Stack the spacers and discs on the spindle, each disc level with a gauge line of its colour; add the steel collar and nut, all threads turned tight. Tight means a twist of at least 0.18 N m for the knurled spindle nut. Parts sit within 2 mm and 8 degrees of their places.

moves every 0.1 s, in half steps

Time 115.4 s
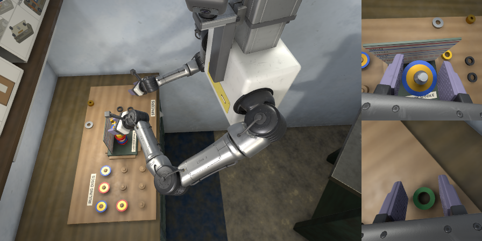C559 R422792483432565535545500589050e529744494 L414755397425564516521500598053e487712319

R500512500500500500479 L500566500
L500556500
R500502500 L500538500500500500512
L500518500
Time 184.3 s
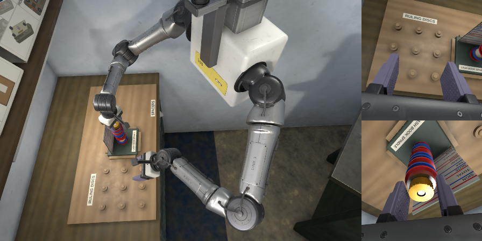C559 R417749396500600500462500408043e427712477 L448743339423564496495500600065e544695289

R500500500500390500500
R500500500500390500500e478466503
R500500500502390500500
R500498500502390500500
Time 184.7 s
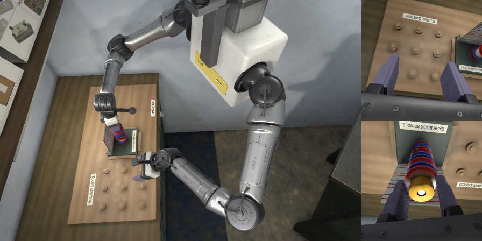C559 R417749396500600500532500405043e422706478 L448743339423564496495500600065e544695289

R500500500500388500500
R500500500500388500500
R500500500500388500500
R500500500500390498500
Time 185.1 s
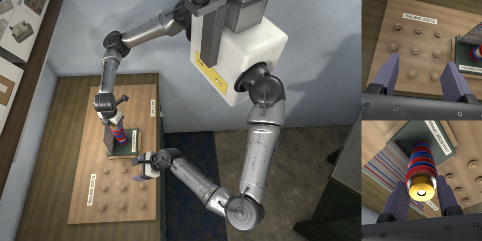C559 R417749396500600500595500468043e420701478 L448743339423564496495500600065e544695289

R500500500500390500500
R500500500500388500500e486470498
R500498500500388500500
R498498500500390500500
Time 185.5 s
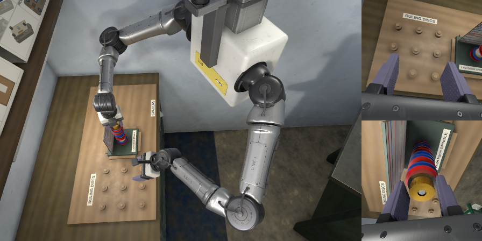C559 R417749396500600500588500548043e417695478 L448743339423564496495500600065e544695289

R500500500500390500500
R500500500500390500500
R500500500500390502500
R500500500500390502500
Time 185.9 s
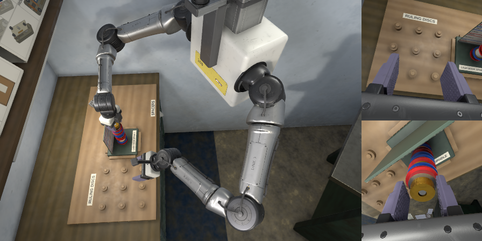C559 R417749396500600500525500597043e415691477 L448743339423564496495500600065e544695289

R500500500500392500485
R500500500500410500500
R500500500500432500500e493482497
R500500500500462500500
